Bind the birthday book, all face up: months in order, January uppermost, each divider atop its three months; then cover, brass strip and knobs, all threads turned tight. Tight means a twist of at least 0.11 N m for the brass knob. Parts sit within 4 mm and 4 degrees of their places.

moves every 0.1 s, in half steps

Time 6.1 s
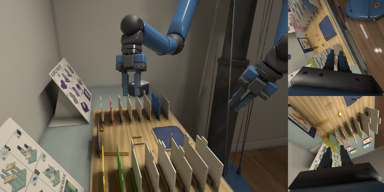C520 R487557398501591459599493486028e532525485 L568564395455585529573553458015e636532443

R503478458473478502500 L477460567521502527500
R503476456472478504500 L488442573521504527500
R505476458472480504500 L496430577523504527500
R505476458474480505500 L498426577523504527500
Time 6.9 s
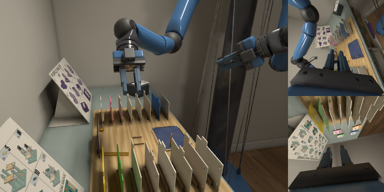C520 R489548380514570430598499518028e529523483 L566536426431549553544587477015e645537457

R501490484 L500470529510502512500
R501498496496498499500 L500490510
R500500500
hold
hold
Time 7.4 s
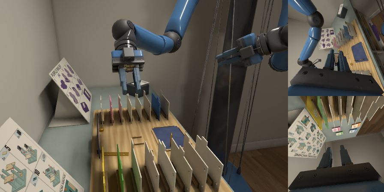C520 R489547378516567428598500521028e528523483 L566533428429545555541589479015e647538459

R502506500e502508500 L500508500e498508498
R502520500e502522500 L500520500e498520498
R500534500e500534500 L500534500e498534498
R500546500e500542500 L500544500e500540500
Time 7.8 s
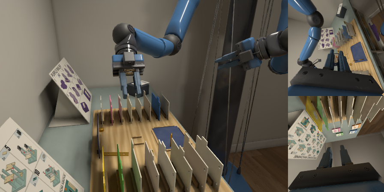C520 R489551379516567428598500521028e528527483 L566538428430545555541589479015e647542459

R500552500e502544502 L500550500e502542502
R500548500e502542502 L500548500e502542502
R500540500e500542500 L500542500e500540500
R500536500e500540500 L502538500e498540498
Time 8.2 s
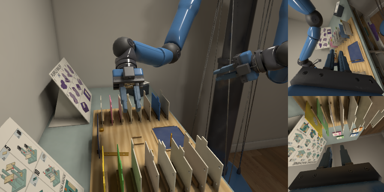C520 R489562378516567428598500521028e528536483 L566548428430545555541589479015e647551459

R500540502e500540500 L502540500e500540500
R500538500e500540500 L500538500e498540500
R500540500e502542500 L500540500e498540498
R500540500e500542500 L500540500e498540498
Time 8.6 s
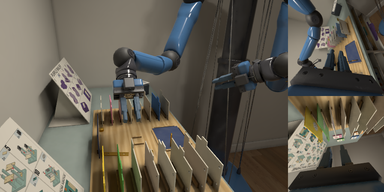C520 R489571378515567428598500521028e528545483 L566557428430545555541589479015e647560459

R502538500e500542500 L500538500e498540498
R502530500e500540500 L500530502e497540495
R500518500e500530500 L500518502e497530495
hold
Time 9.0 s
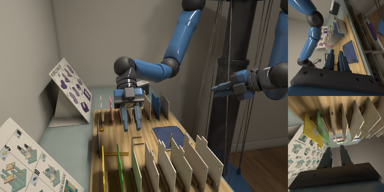C520 R489578378516567428598500521028e528554483 L566564428429545555541589479015e646569458

hold
L502500500
hold
hold
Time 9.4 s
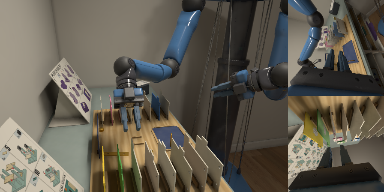C520 R489578378516567428598500521028e528553483 L566564428429545555541589479015e647569458

R502518500
R502540500
R502554498
R502558498
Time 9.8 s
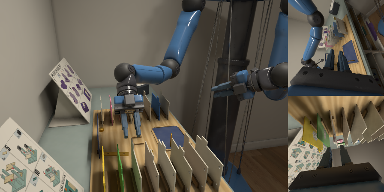C520 R489585378516567428598500521028e529554483 L566564428429545555541589479015e647569458

R502556500
R500548500
R500536500
R500526500
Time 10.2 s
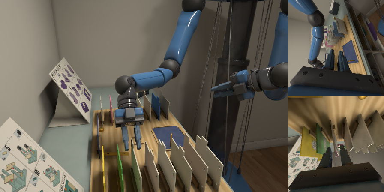C520 R490596378516567428598500521028e529554484 L566564428429545555541589479015e647569458

R500514502
R500504500
R500500500
hold
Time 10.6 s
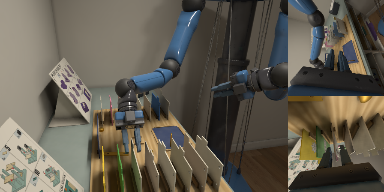C520 R490598378516567428598500521028e529554484 L566564428429545555541589479015e647569458

hold
hold
R500500500500500500472
hold
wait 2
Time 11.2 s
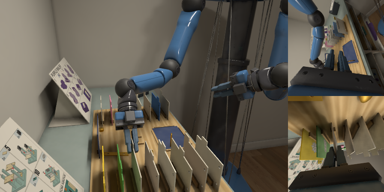C520 R489598378516567428598500521007e529554484 L566564428429545555541589479015e647569458

hold
hold
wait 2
R500480502 L489496502500498508500
R499458504 L477492503502496519500
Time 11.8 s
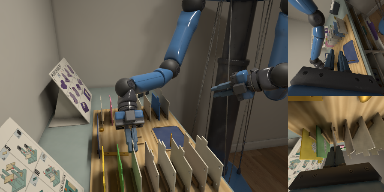C520 R489596378516567428598500521007e529554484 L565564428428543554539590480015e647569459

R495438513497502493500 L470490506502496527500
R489426524495504487500 L466488505503494531500
R481420541494506478500 L464488505505494534500
R476416554494508472500 L464486507503494533500
